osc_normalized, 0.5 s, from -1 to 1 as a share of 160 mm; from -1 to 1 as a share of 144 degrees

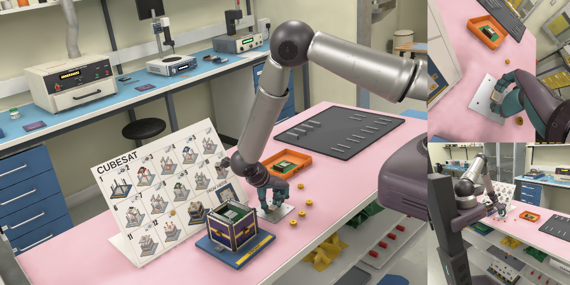R 518 93 880, 0 0 -100, 7 -100 0, 33, tips 15 23 124, 23 71 125, 6 70 125, -10 40 66, -21 39 60. Base. Camera -223 833 1585, 73 -55 -41, -64 -75 -14

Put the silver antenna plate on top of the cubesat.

[0.000, 0.000, 0.000, 0.000, 0.000, 0.000, 0.59, 0.001, 0.047, 0.005, 0.000, -0.053, 0.001, 0.000, -0.046, 0.000, 0.000, 0.000, 0.000, 0.000, 0.000, 0.000, 0.000, 0.000, 0.000]
